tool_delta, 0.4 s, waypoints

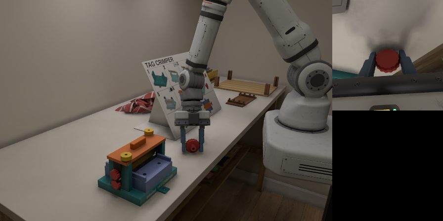R 94 421 805, 3 91 -41, 100 0 7, 45. Base. Camera 437, 1 34 94, 100 -2 0

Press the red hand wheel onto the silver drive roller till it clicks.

R485487481504501509490 B500500500
